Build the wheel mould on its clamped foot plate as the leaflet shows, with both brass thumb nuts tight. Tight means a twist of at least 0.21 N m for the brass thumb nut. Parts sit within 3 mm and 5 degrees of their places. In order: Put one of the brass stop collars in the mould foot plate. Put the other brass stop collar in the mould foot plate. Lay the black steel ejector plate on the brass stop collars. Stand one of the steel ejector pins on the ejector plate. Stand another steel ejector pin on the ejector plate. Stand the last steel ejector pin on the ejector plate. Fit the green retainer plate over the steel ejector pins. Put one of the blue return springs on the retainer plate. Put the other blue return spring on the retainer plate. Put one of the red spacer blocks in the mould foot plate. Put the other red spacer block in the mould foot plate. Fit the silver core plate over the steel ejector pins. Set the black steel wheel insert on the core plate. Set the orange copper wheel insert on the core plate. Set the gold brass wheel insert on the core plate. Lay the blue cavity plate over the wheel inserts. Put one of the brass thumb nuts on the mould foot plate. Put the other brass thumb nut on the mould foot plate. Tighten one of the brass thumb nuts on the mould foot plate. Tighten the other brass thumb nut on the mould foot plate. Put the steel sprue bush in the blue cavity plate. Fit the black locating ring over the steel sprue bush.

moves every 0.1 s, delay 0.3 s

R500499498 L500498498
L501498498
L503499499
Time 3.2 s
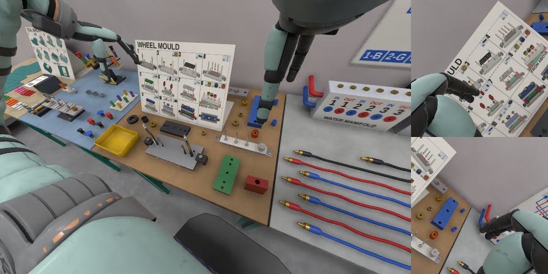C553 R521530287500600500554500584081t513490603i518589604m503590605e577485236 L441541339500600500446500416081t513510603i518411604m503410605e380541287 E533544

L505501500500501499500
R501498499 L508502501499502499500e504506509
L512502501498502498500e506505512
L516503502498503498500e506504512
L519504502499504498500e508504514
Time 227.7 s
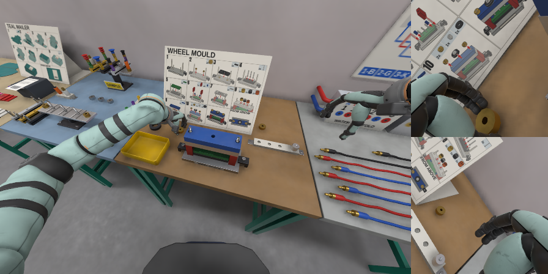C550 R584563311500600500502500600065t513501604i520578606m505578606e631523229 L473609350500600500457500410034t513484605i520437605m506437605e404577285 E501539

Lt499496500i500506500m500505500
Lt499500500i500504500m500503500
Lt501495499i500502499m500502499
Lt501489497i499504498m500504498
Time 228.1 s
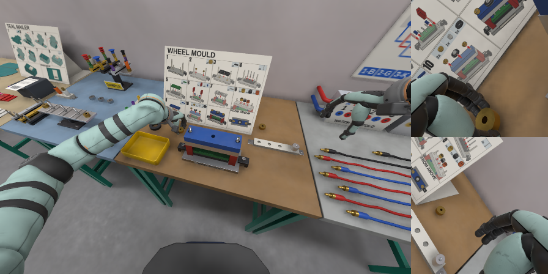C550 R584563311500600500502500600065t513501604i520578606m505578606e631523229 L473609350500600500457500410025t513480605i520443606m506443606e404577285 E501539

L500496499t502484496i499505498m500505498
L500481498i499506498
L500464497i499507499m499506498
L502452494
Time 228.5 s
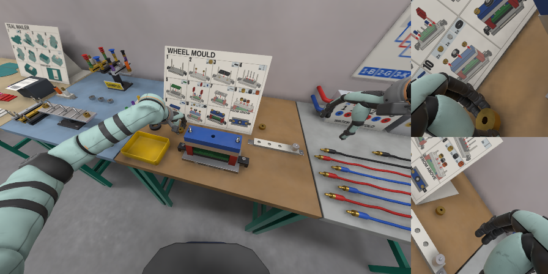C550 R584563311500600500502500600065t513501604i520578606m505578606e631523229 L473609350500600500457500410023t513479604i520444605m506444605e404577285 E501539

L505447491i499508498
L508448485
L511453478
L515461471
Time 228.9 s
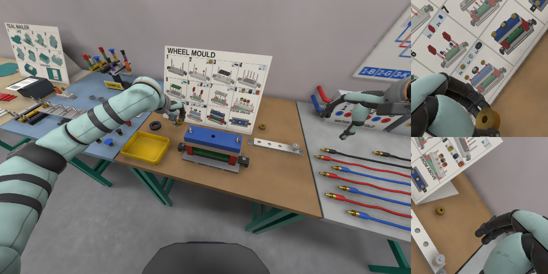C550 R584563311500600500502500600065t513501604i520578606m505578606e631523229 L474593349500600500457500410022t513478604i520443606m505444605e404569288 E501539

L519470465
L521479461
L521486461
L515496471
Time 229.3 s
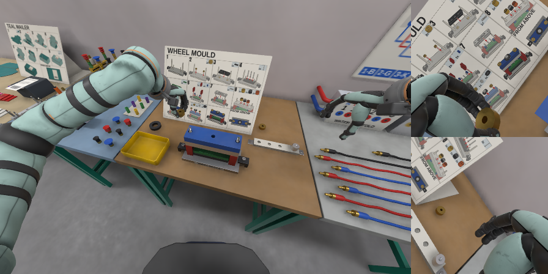C550 R584563311500600500502500600065t513501604i520578606m505578606e631523229 L480575339500600501457501410022t513479604i520444605m505444605e404557291 E501539

L508505483
R499499500 L503505493
hold
hold
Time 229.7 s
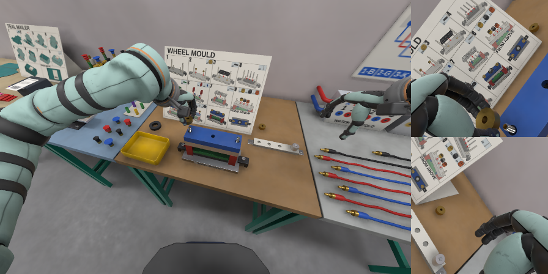C550 R584563311500600500502500600065t513501604i520578606m505578606e630523229 L488572324500600501457500410022t513479604i520444605m505444605e406549293 E501539

L500498498
hold
L499502497501501500500
L498506497
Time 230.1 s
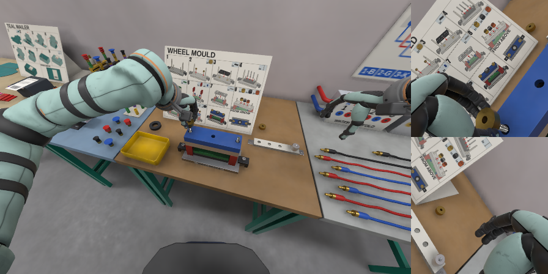C550 R585563311500600500502500600065t513501604i520578606m505578606e631523229 L488573324500600500457500410022t513479604i520444605m505444605e407550293 E501539

L498507497
L499507498e500511500
L499507499
L499507499
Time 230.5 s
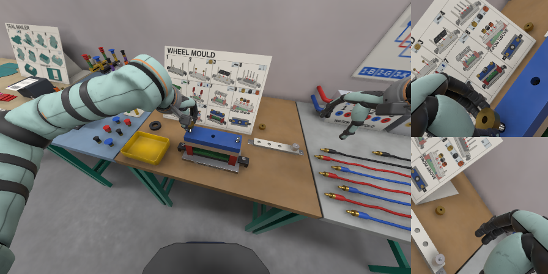C550 R585563311500600500502500600065t513501604i520578606m505578606e631523229 L488575323500600501456501410022t513479604i520444605m505444605e406551293 E501539

hold
L500500498
hold
hold
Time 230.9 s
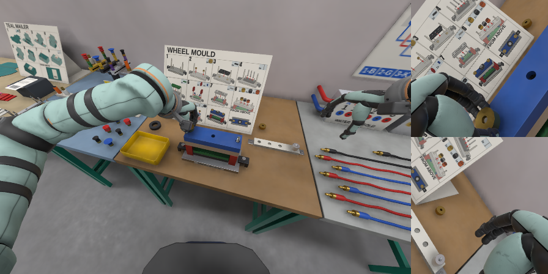C550 R585563311500600500502500600065t513501604i520578606m505578606e631523229 L488578323500600501456501410022t513478604i520444605m505444605e406554292 E501539

R493507511500498500500t500503500i500498500m500498500
R487516524500496500500t500509500i500493500m500492500
R484522533500494500500t500511500i500489500m500489500
R482525537501493500500t500504500i500499500m500499499
R481527539501493500500t501517498i499493499m500492498e485496545
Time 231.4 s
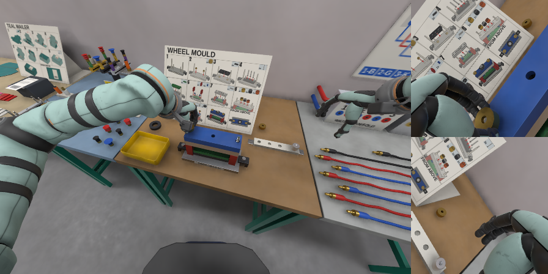C550 R583565315500600500500500600063t513502604i520577606m505577606e630522232 L488578324500600501456501410022t513478604i520443605m505444605e406554293 E501539

R481528539501493500500t500502500i500497500m500497500
R481527539501494500500t500509499i500495499m500494499
R481528538501494500500t499496500i501498500m500499500 Lt500488497m501506498
R482529537501493500500i500499500
